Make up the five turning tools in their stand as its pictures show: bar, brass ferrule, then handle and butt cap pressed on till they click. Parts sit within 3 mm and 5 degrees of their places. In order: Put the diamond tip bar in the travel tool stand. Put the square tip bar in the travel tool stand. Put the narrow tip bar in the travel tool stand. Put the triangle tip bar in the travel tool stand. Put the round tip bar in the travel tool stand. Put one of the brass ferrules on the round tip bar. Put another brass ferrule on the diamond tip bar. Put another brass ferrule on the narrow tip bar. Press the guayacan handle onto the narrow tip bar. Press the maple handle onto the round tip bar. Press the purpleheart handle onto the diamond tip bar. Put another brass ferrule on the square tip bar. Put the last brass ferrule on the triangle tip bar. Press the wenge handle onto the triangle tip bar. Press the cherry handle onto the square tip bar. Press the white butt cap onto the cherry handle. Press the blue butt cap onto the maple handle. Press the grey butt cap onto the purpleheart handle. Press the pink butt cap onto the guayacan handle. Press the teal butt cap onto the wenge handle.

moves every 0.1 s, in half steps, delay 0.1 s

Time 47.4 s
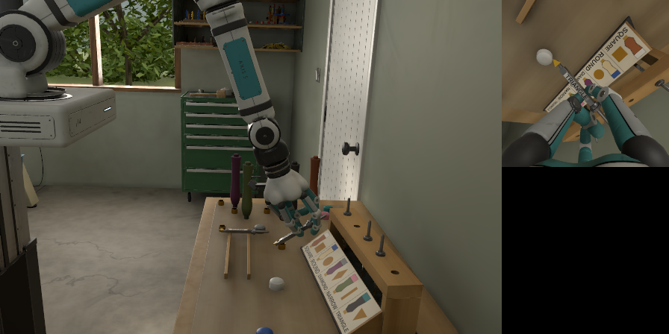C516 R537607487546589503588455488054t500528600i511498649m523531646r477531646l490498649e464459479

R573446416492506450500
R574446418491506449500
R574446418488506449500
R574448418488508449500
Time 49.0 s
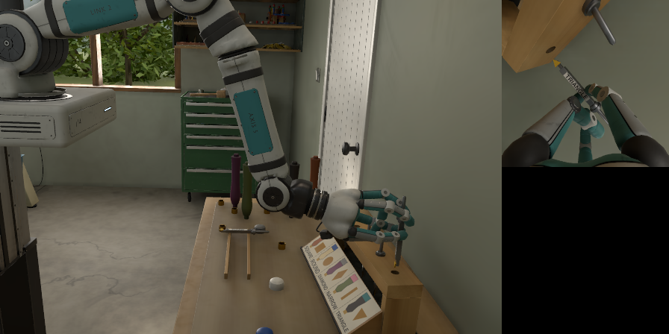C516 R575590447596525485524403496054t500528600i511497649m523531646r477531646l490498648e474481462

hold
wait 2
R497500497506500497500
R496502496512500495500
R496504496510500496500
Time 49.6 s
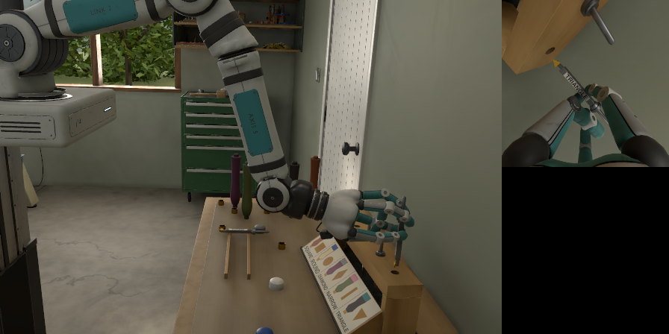C516 R574591447596524486523403492054t500528600i511497649m523531646r477531646l490498648e474482461

R497506497507500496500
R497512500
R497518500
R497518500
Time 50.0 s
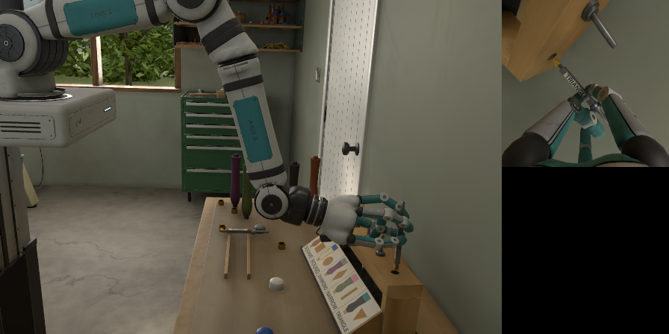C516 R574594447596523487521403489054t500528600i511497649m523531646r477531646l490498648e475485461

R499520499
R497530500
R497538500
R497538500
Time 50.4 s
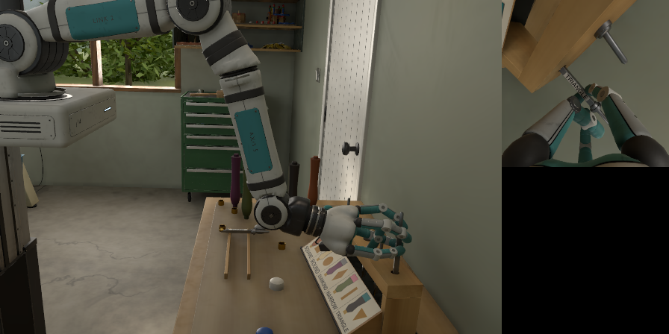C516 R574600447597523487521403489054t500528600i511497649m523531646r477531646l490498648e477491461

R497534497
R497526497
R497516500
hold
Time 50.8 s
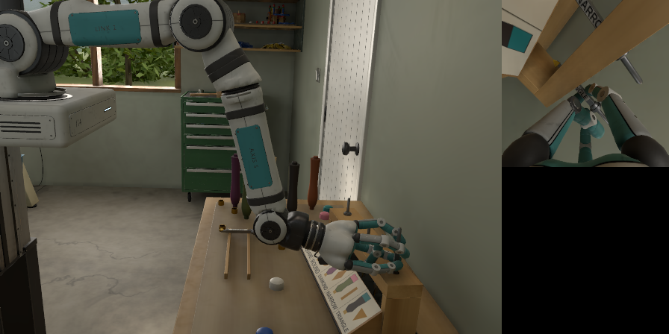C516 R574607447597523487521403489054t500528600i511497649m523531646r477531646l490498648e478497460

R497500500
hold
hold
Ri507498501l493498501
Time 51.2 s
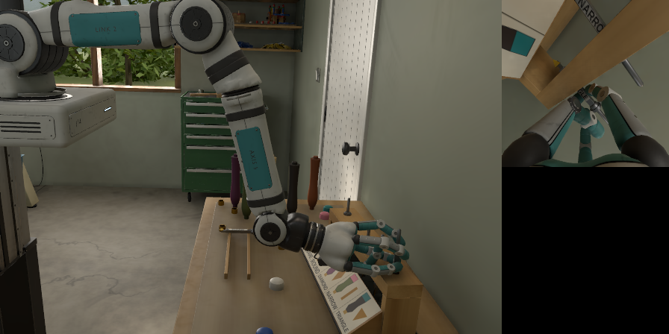C516 R574607447597523487521403489054t500528600i511497649m523531646r477531646l490498648e478497460

hold
Ri507498501l493498501
Ri507498500l493498500
Ri507498500l493498500
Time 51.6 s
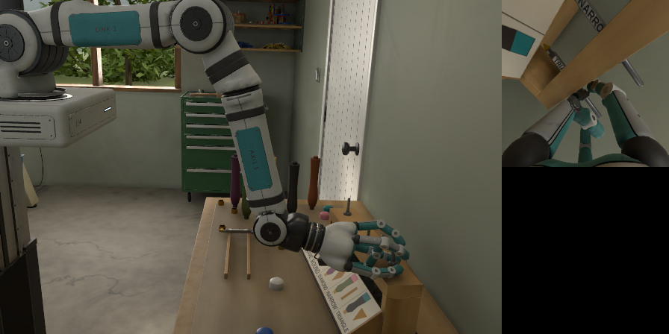C516 R574607447597523487521403489054t500528600i518495650m523531646r477531646l483496649e478497460

Ri507497500l493497500
Ri505498499l495497499
hold
Ri500500498l500499498
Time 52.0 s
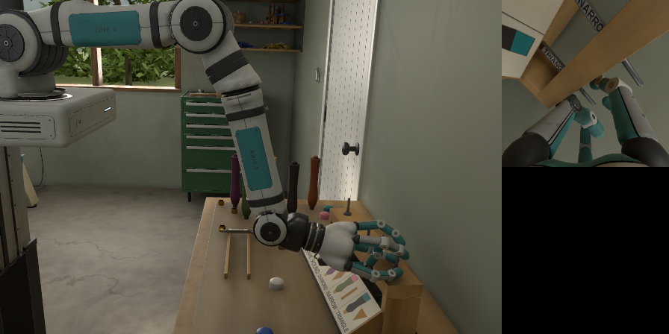C516 R574607447597523487521403489054t500528600i524493649m523531646r477531646l477493648e478497460

Ri499500498
hold
hold
hold
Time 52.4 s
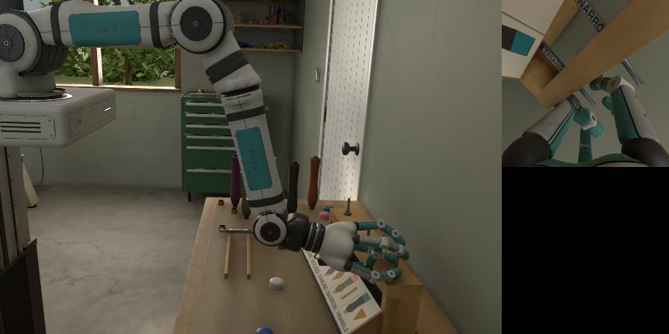C516 R574607447597523487521403489054t500528600i523493647m523531646r477531646l477493647e478497460

hold
hold
R496488501501500501500
R488480505501500504500
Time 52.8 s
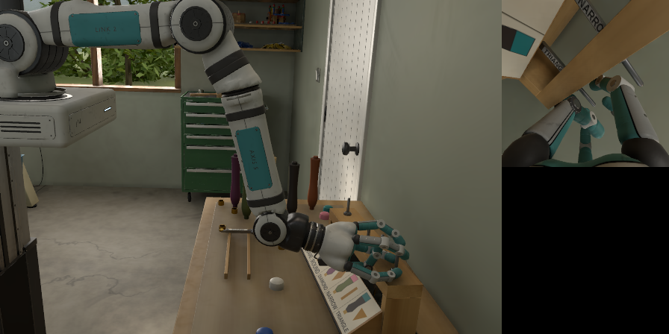C516 R574606447596523487522403489054t500528600i523493647m523531646r477531646l477493647e478496460

R471476519502500514500
R451478535505500526500
R427480554507500537500
R411488569508498547500
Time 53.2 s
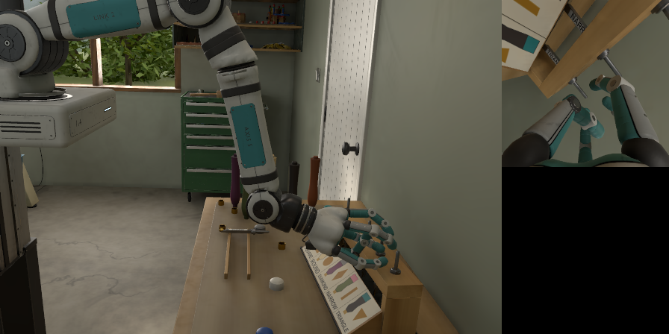C516 R564603454591540488538409486054t500528600i523493647m523531646r477531646l477493647e475481465

R405500580508496550500
R405512585509496548500
R407522588508494547500
R411524593508492547500
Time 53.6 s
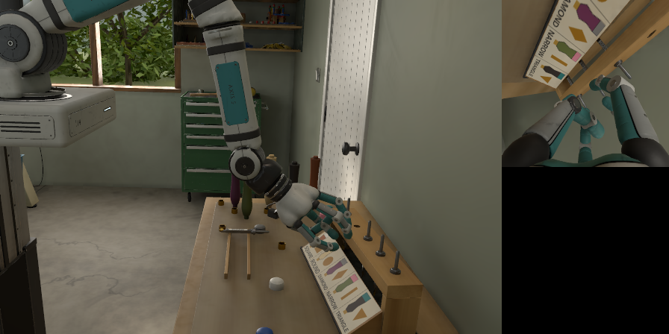C516 R544606472572569494568428483054t500528600i523493647m523531646r477531646l477493647e468465475

R416524597508492544500
R420524599507492543500
R424526603507490543500
R428526608508488541500
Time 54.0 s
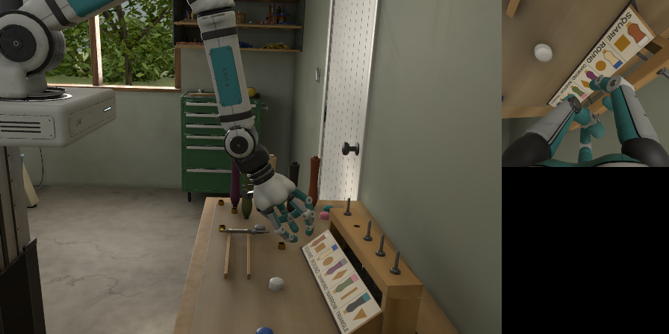C516 R526612494547588501587454485054t500528600i523493647m523531646r477531646l477493647e464460487

R433526611510488540500
R438526612508486539500
R445526614506486538500
R447526617504486537500
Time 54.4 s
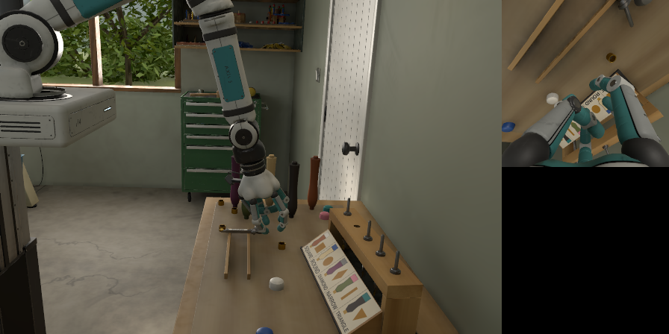C516 R512618518520598509598481492054t500528600i523493647m523531646r477531646l477493647e462463499

R454524619504486534500
R457524616506488533500
R467522596505490526500
R476520571506492519500
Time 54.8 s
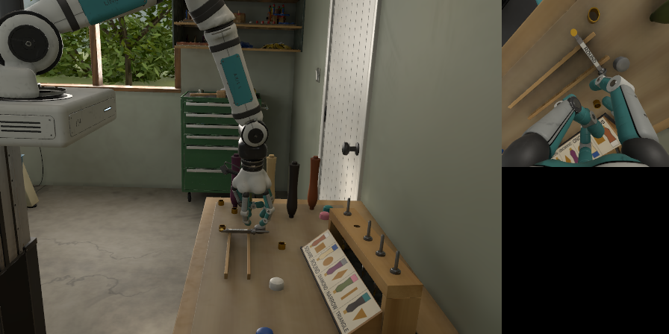C516 R502623542497599512600503500054t500528600i523493647m523531646r477531646l477493647e462471511

R486518540505496512500
R494518517
hold
R499504499
